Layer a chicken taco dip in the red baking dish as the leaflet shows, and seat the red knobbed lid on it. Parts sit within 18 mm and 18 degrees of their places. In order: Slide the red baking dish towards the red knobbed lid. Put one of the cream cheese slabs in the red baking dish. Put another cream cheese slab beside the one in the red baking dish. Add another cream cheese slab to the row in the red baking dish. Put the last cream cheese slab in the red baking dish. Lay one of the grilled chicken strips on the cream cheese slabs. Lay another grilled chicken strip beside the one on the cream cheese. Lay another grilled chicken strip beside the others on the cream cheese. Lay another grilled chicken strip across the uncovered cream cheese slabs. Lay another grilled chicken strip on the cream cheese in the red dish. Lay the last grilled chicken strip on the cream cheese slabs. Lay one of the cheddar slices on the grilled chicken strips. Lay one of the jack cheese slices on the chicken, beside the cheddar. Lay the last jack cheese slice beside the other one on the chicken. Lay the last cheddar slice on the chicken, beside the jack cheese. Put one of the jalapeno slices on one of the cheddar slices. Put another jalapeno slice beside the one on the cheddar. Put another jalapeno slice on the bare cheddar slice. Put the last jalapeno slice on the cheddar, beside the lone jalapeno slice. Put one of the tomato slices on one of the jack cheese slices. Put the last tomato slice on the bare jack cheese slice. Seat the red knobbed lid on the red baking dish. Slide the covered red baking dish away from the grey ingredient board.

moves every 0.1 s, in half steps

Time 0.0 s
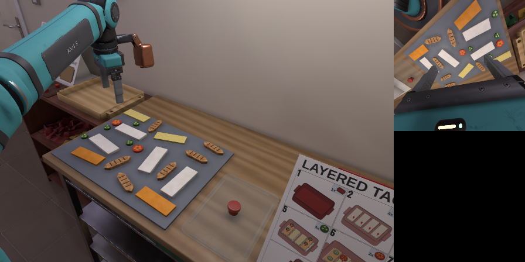C535 R432593431500600500444500583110

R499498497500500500494
R506498487
R519500472
R543504444502500497500
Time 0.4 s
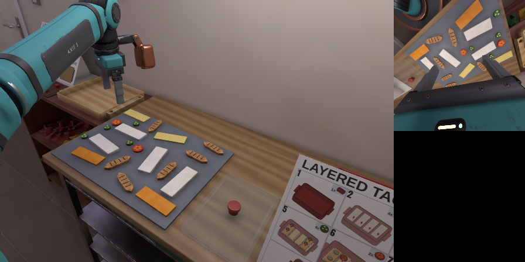C535 R433593429500600500444500583104

R569508416504500493500
R589512394508502488500
R602514378512502482500
R609516373516504477500
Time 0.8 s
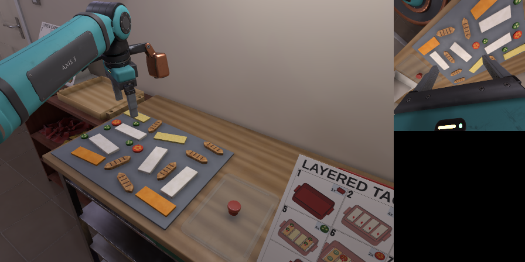C535 R447595413506600504445500583104

R612516372517504473500
R612516372519504470500
R613514372519504469500
R612514373518504466500
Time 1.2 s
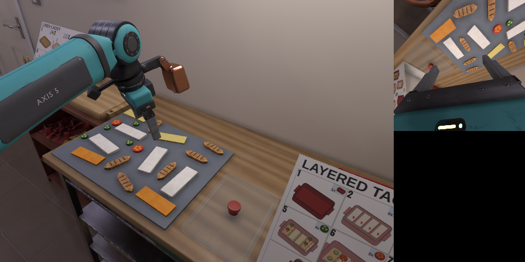C535 R466598393521597515446499584104

R611512374516504468500
R605512379516504467500
R598512387515504472500
R593510392515504471500
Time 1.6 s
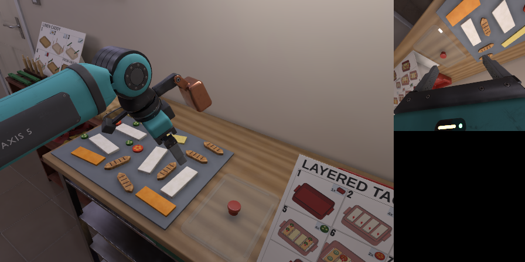C535 R482600374536591523448499585104

R591510397513504473500
R587508402513504473500
R584508404512504475500
R582508405511504476500
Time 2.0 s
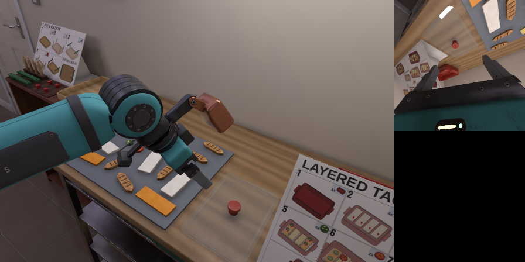C535 R496602358548583529449499586104

R582508407512504477500
R583508407511504479500
R583508404510504480500
R584508404507504481500
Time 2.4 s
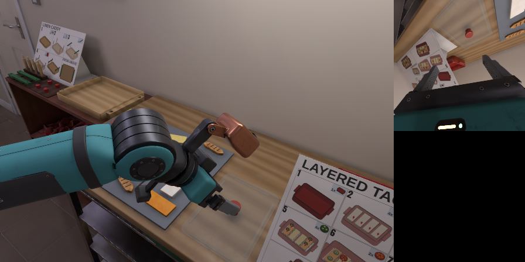C535 R509604343556575534450499587104

R580510405506504485500
R576510409504504489500
R562508427
R543506447
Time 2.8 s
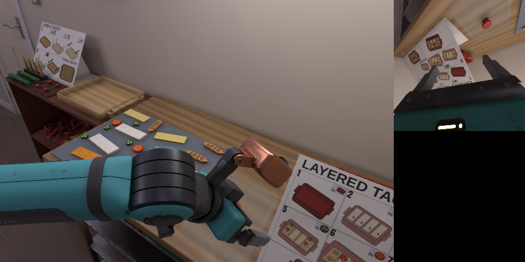C535 R521605330561571535451499587104

R523502470
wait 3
R501498498
hold
hold
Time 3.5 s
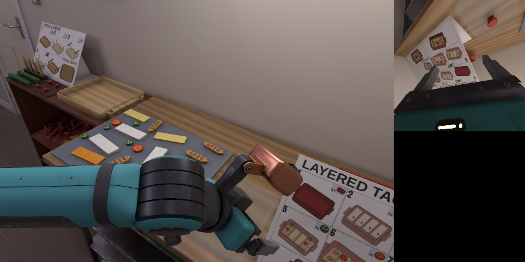C535 R523605328562571534452500588104

R499498497
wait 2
E503506
E513527
E529558
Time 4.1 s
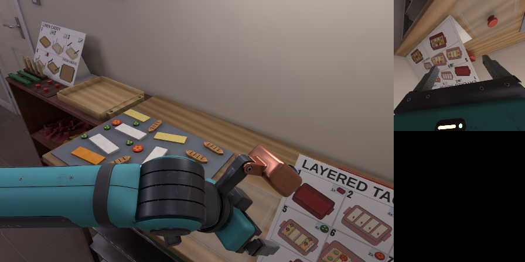C535 R523605327562571534452500588104

E542585
E547595
E540581
E525551
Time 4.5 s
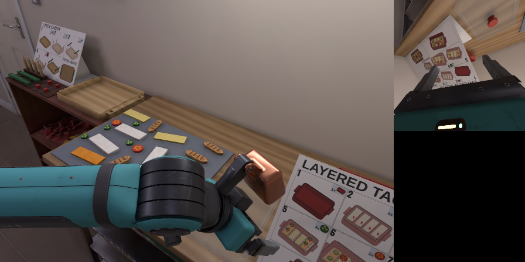C535 R523605327562571534452500588104

hold
hold
hold
hold
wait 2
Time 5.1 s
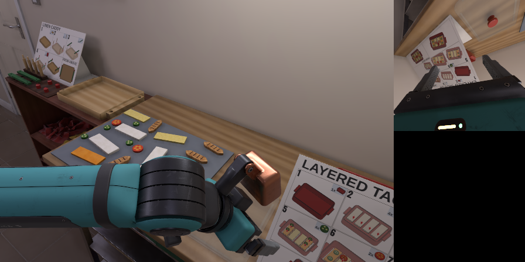C535 R523605327562571534452500588104

R495500518
R491504541500502500500
R485508569499506502500
R484512587498510504500
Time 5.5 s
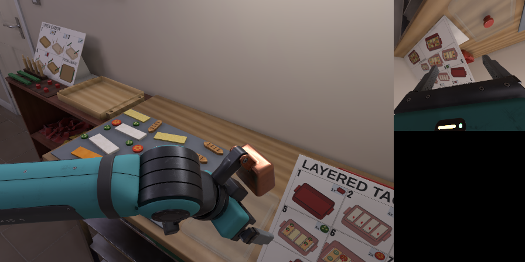C535 R522606334562572533453500588104

R484514598498516504500
R495514601497522505500
R505514600498526508500
R516514601498530510500
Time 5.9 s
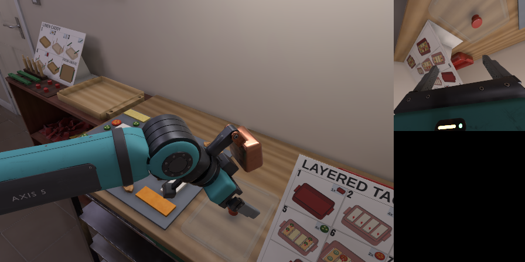C535 R521609350563574524465500594104

R537518612497536514500
R559518622497544516500
R578522632497550518500
R586520635497554520500
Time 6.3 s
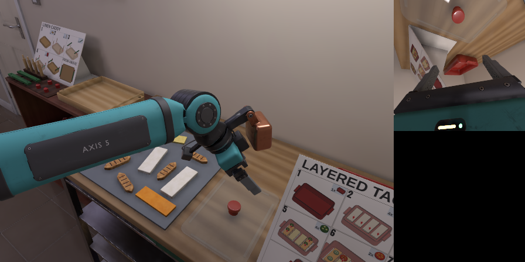C535 R530612370559580507488500599104

R588520637501556520500
R590520636502556520500
R594522630504556518500
R604526618503554518500
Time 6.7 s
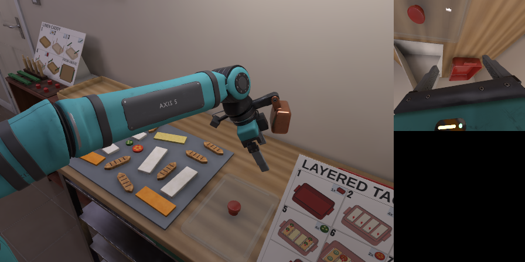C535 R545616392549587491520499598104

R619534586505554517500
R634542552507552519500
R643548508507548517500
R648550477507540512500
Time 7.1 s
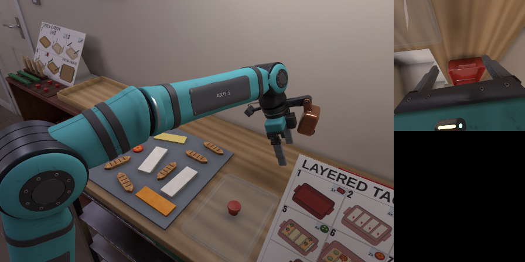C535 R567623400536591481547500588104

R636546460504528509500
R619540458503518505500
R591530468
R562518479
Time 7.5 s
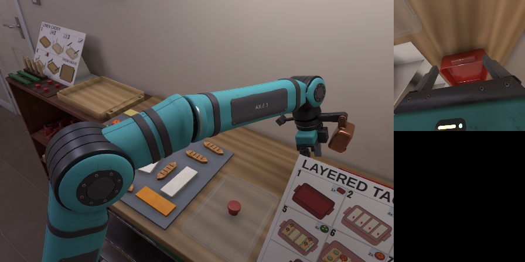C535 R586630394530593479556500583104

R536510486
R519504492
hold
hold
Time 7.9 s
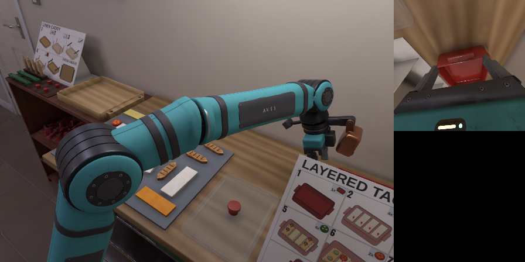C535 R589631393531593479556500583104

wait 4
R497496499
R496496501
hold
hold
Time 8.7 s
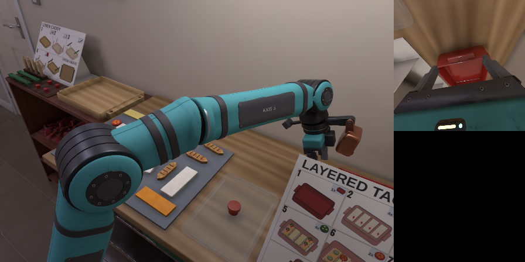C535 R589631393531593479556500583104

hold
R506520494
R514544488
R522568486
R525574483
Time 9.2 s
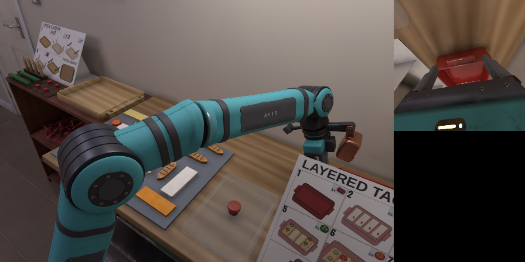C535 R591636392531593479556500583104

R519560485
R512540489
hold
R501506497
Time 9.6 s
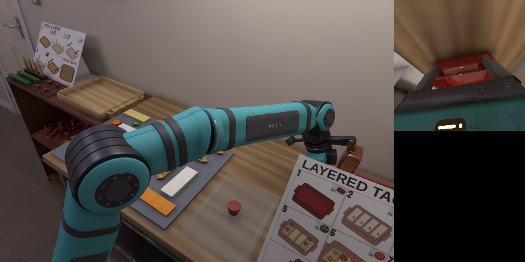C535 R594645390531593479556500583104

hold
hold
R497498499500500500460
R497498499500500500460
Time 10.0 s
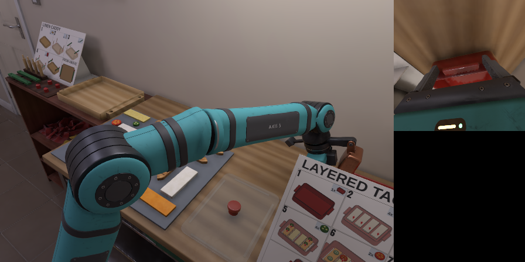C535 R594645390531593479556500583092

R497496499500500500460
R499496498500500500490
R499496498500500500490
R499496498500500500490
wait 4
R489496509
R481496522
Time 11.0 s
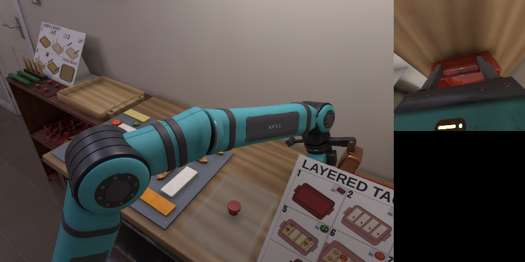C535 R594645390531593479556500583080

R465496545
R452496564
R439496578
R433496583
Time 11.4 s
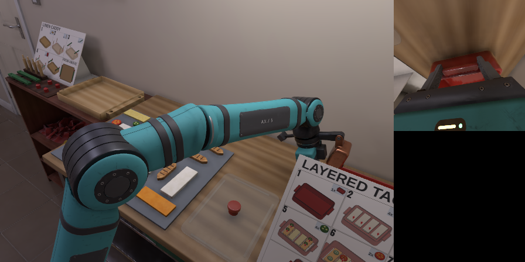C535 R588645398531593479557500582080

R428496582
R422496581500496500500
R420496578
R417496577
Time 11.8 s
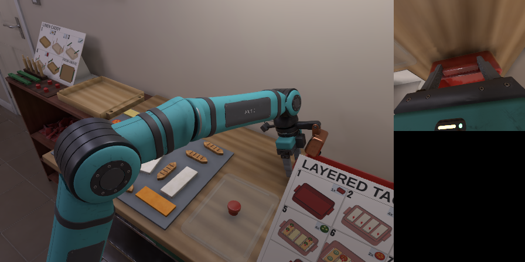C535 R577645411531593478557500582080

R416496572
R417496569
R416496568
R414496566
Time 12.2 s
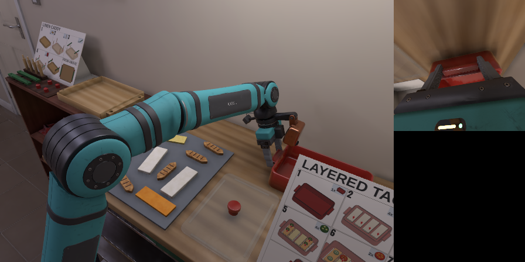C535 R564645422531593479557500582080

R413496564
R412496563
R413496560
R419496555
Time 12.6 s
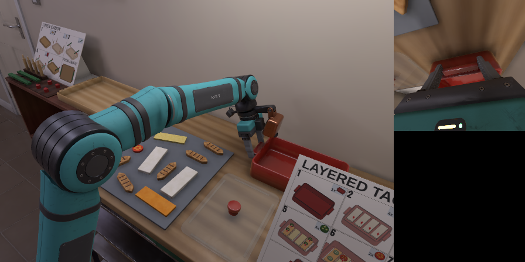C535 R550645433531592479556500583080

R434496545
R449496535
R465496524
R477496516
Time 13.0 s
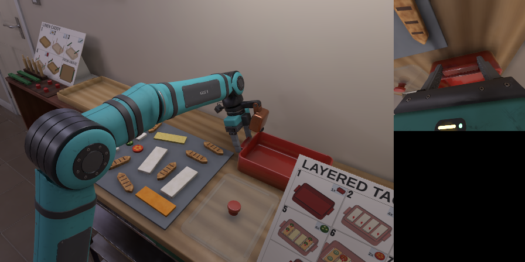C535 R541645439532592479556500583080

R486496507
hold
R497496499
hold
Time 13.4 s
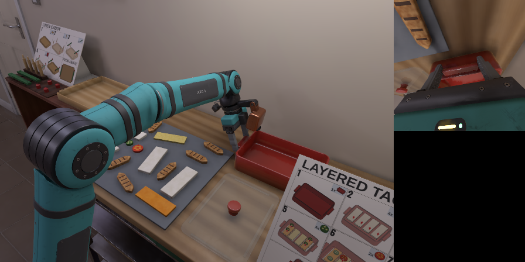C535 R539645440531593479556500583080

hold
R499496498500498500514
hold
hold
hold
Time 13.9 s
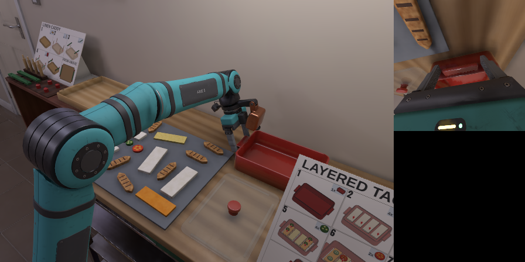C535 R539645441532593479556500583094

R497488499
R491468504
R469444511501500502500
R441428520
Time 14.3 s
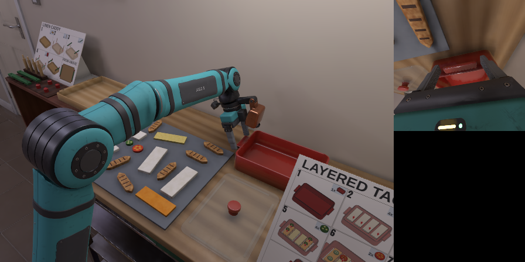C535 R537642441531593479556500583094

R402432527503500505500
R366450534506500508500
R340472537509500513500
R327490536511500517500
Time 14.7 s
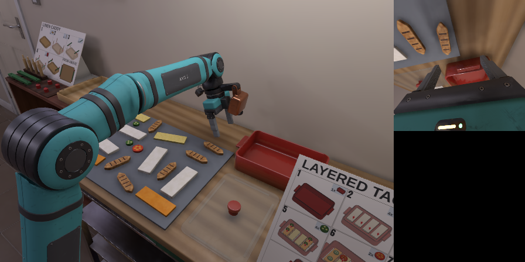C535 R522633446529594481556500583094

R321500535512500518470
R320504536512500521500
R318506537512498521500
R318506537513498523500
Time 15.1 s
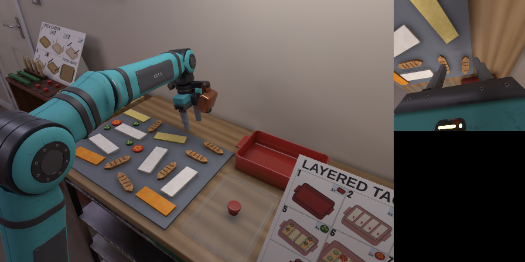C535 R490633453519597488555500583064

R318506537514498522500
R318504536514500522500
R316506537513500520500
R316506536513500520500
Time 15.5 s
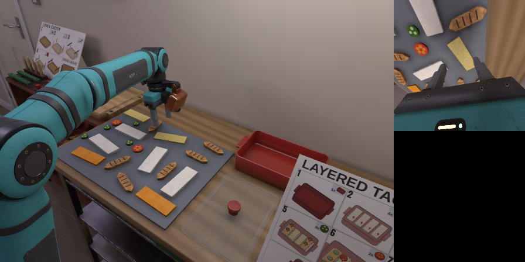C535 R461634460509599495555499584064

R328514533511500517500
R348522530507500514500
R381532523504500509500
R422534515
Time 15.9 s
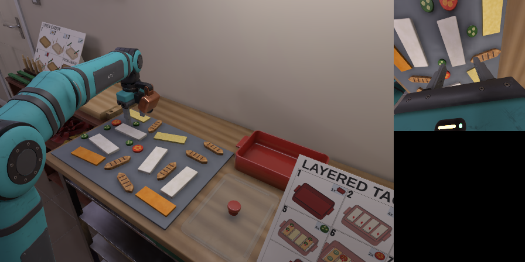C535 R436638465501600499555500584064

R457530507
R482522502
R494514499
hold
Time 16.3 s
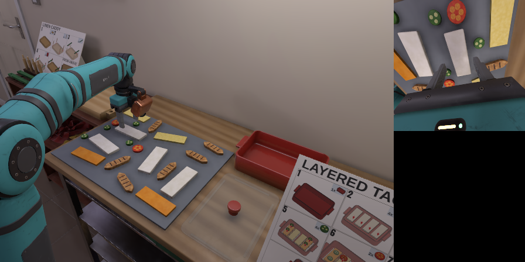C535 R431642466500600500555500584064

hold
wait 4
R499496496
hold
hold
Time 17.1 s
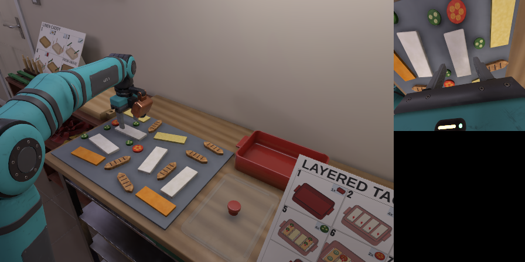C535 R431642466500600500555500584064

R501514497
R501532497
R501548497
R501554497
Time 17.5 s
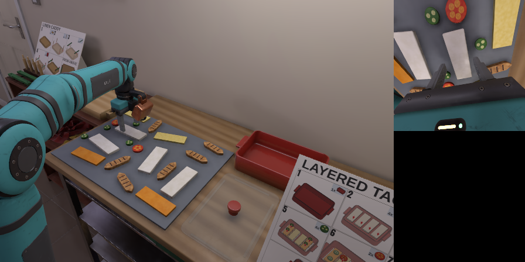C535 R431647466500600500555500584064

R501544497
R501530497
R501514497
R499506496500500500480
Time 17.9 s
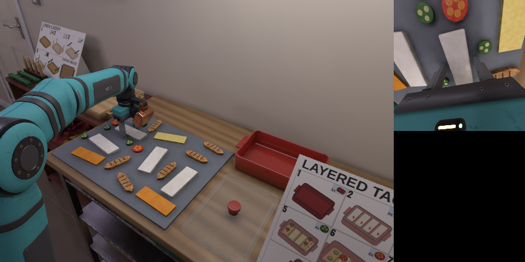C535 R431653466500600500555500584064

hold
hold
hold
R499494498
R499476498
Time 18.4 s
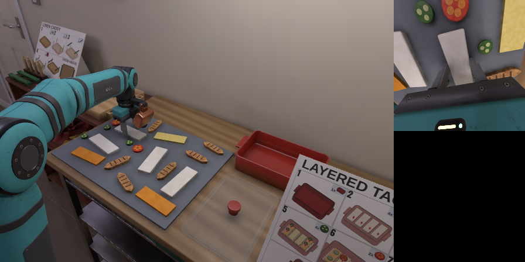C535 R431653466500600500555500584047

R501450497
R508416495
R523392487502496499500
R558390476500490500500
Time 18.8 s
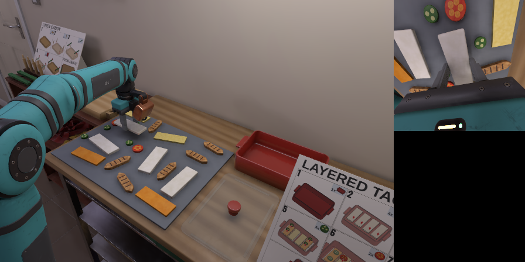C535 R432643465500600500554500584047

R596406461500484500500
R631434449500474500500
R650460439500464500500
R659478436502456499500
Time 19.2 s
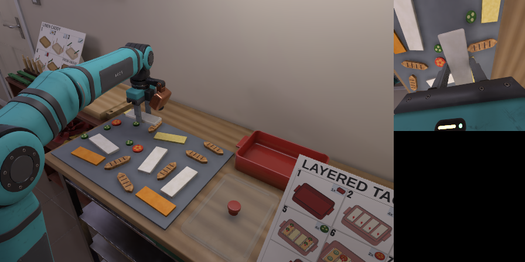C535 R450631459499600500543500590047

R664490435501450497500
R666496435499446498500
R666498434499444498500
R667498435500442498500
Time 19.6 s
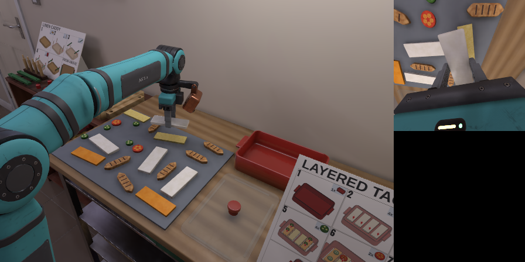C535 R477630449499600500516500599047

R666498435500442498500
R667498435500442498500
R666498433500444498500
R666498434500444498500
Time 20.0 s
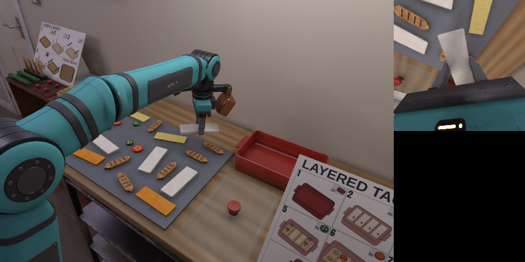C535 R503630439499600500484500599047

R667498434500444498500
R666500434500442498500
R667498433501442498500
R667500433499442497500
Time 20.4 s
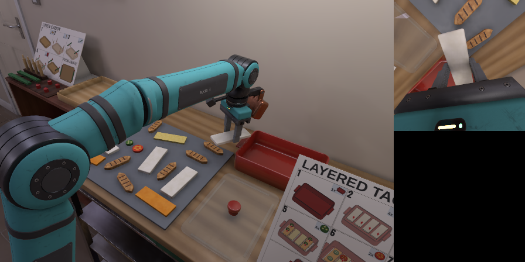C535 R530630429499600501454499589047

R667500434499444497500
R666500434499446497500
R666500434500448497500
R665500434498454499500
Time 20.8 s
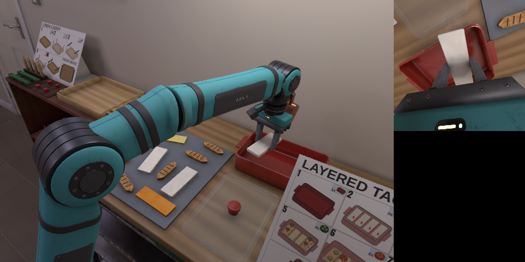C535 R557630419500600500429499571047

R663504437499462499500
R648512442500474500500
R627520451500484500500
R590524464
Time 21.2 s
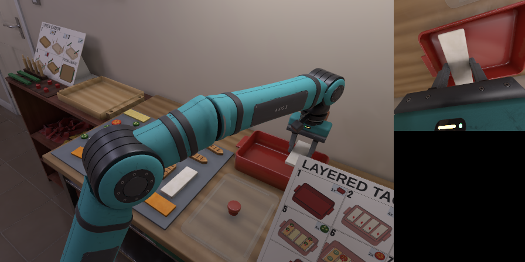C535 R581631409499600500418499557047

R554524477
R524520489
R507514496
hold
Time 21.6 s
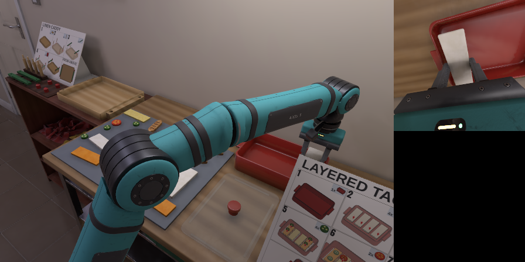C535 R588635406500600500417500556047

hold
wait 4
R498496501
R497496502
hold
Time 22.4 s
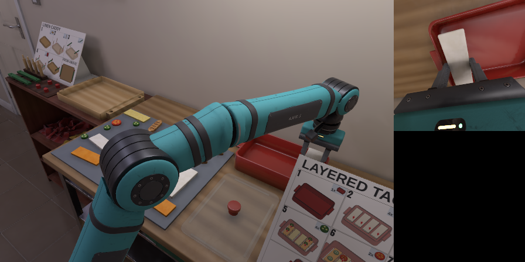C535 R588636407500600500417500556047

hold
hold
hold
R498518501
R499538503
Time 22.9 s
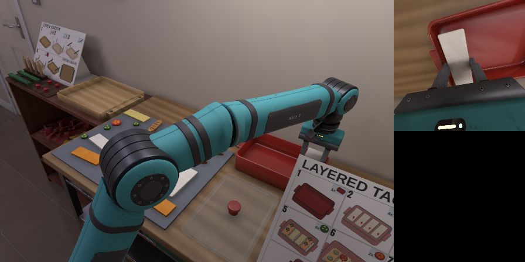C535 R588636407500600500417500556047

R499564503
R499576503
R497574499
R497560499
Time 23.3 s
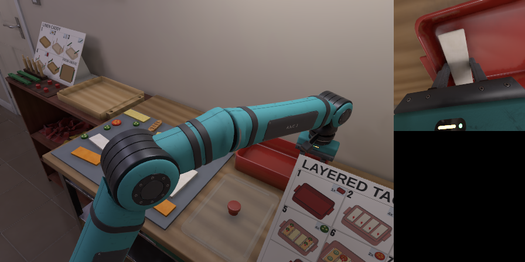C535 R588648407499600500417499556047

R497540499
R497524499
hold
R497504499
